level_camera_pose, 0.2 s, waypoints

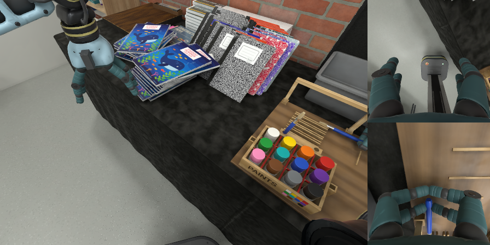R 622 525 315, 0 100 -1, -69 0 -73, 0, tips 19 -6 107, 19 6 107, -19 11 108, -19 -12 108. L -192 292 343, 0 100 0, 98 0 21, 112, tips 19 66 131, 19 -66 131, -19 -66 131, -19 66 131. Base. Camera 528, 0 78 63, 100 0 0
R656631329500600499431500427000t500500500i500500500m500500500r500500500 L452573336500600500598500521112t500500500i500500500m500500500r500500500 B500500500

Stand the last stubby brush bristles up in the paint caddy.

R659630325500600499431500427000t500499501i500501501m500499500r500501500
